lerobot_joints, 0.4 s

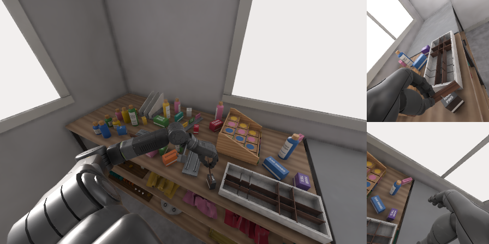R joints 109 33 -76 81 -107 91 -134, 571 -163 448, 0 0 -100, 100 0 0, 96, tips 15 -12 123, 21 106 124, 4 106 125, -13 107 122, -28 104 102. L joints 15 57 -19 118 74 -57 -18, 411 228 126, 12 -13 -98, -63 75 -18, 0, tips 15 -41 125, 24 -55 125, 8 -54 126, -10 -42 56, -22 -42 51. Torso joints 336. Base. Head 42 36. Camera 63 60 642, 59 54 -60, 67 -74 -1
{"right_j1.pos": 108.6, "right_j2.pos": 32.6, "right_j3.pos": -75.6, "right_j4.pos": 80.5, "right_j5.pos": -106.6, "right_j6.pos": 90.8, "right_j7.pos": -134.2, "right_grip.pos": 100, "right_thumb_x.pos": 15.0, "right_thumb_y.pos": -12.0, "right_thumb_z.pos": 123.1, "right_index_x.pos": 21.1, "right_index_y.pos": 105.6, "right_index_z.pos": 124.2, "right_middle_x.pos": 3.9, "right_middle_y.pos": 106.3, "right_middle_z.pos": 125.3, "right_ring_x.pos": -12.5, "right_ring_y.pos": 106.7, "right_ring_z.pos": 121.6, "right_little_x.pos": -28.1, "right_little_y.pos": 104.3, "right_little_z.pos": 102.2, "left_j1.pos": 15.2, "left_j2.pos": 57.2, "left_j3.pos": -19.2, "left_j4.pos": 118.2, "left_j5.pos": 73.6, "left_j6.pos": -56.9, "left_j7.pos": -18.0, "left_grip.pos": 0, "left_thumb_x.pos": 15.1, "left_thumb_y.pos": -41.1, "left_thumb_z.pos": 124.7, "left_index_x.pos": 24.0, "left_index_y.pos": -54.7, "left_index_z.pos": 125.2, "left_middle_x.pos": 7.8, "left_middle_y.pos": -54.4, "left_middle_z.pos": 125.7, "left_ring_x.pos": -10.0, "left_ring_y.pos": -42.4, "left_ring_z.pos": 56.0, "left_little_x.pos": -21.7, "left_little_y.pos": -41.5, "left_little_z.pos": 50.7, "t1.pos": 335.9, "forward.pos": 0.0, "left.pos": 0.0, "turn_left.pos": 0.0, "pan.pos": 42.0, "tilt.pos": 36.1}

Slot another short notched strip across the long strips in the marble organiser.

{"right_j1.pos": 108.6, "right_j2.pos": 32.7, "right_j3.pos": -75.5, "right_j4.pos": 80.6, "right_j5.pos": -106.5, "right_j6.pos": 90.9, "right_j7.pos": -134.2, "right_grip.pos": 100, "right_thumb_x.pos": 14.9, "right_thumb_y.pos": -12.0, "right_thumb_z.pos": 123.1, "right_index_x.pos": 21.1, "right_index_y.pos": 105.6, "right_index_z.pos": 124.2, "right_middle_x.pos": 3.9, "right_middle_y.pos": 106.3, "right_middle_z.pos": 125.3, "right_ring_x.pos": -12.6, "right_ring_y.pos": 106.7, "right_ring_z.pos": 121.6, "right_little_x.pos": -28.2, "right_little_y.pos": 104.3, "right_little_z.pos": 102.2, "left_j1.pos": 37.3, "left_j2.pos": 37.9, "left_j3.pos": -36.0, "left_j4.pos": 102.7, "left_j5.pos": 71.9, "left_j6.pos": -70.7, "left_j7.pos": -28.0, "left_grip.pos": 0, "left_thumb_x.pos": 17.6, "left_thumb_y.pos": -63.6, "left_thumb_z.pos": 115.3, "left_index_x.pos": 21.7, "left_index_y.pos": -45.2, "left_index_z.pos": 121.4, "left_middle_x.pos": 5.7, "left_middle_y.pos": -42.6, "left_middle_z.pos": 119.7, "left_ring_x.pos": -10.5, "left_ring_y.pos": -41.9, "left_ring_z.pos": 56.6, "left_little_x.pos": -21.3, "left_little_y.pos": -41.5, "left_little_z.pos": 50.6, "t1.pos": 335.8, "forward.pos": 0.1, "left.pos": 0.2, "turn_left.pos": 0.0, "pan.pos": 41.9, "tilt.pos": 36.1}
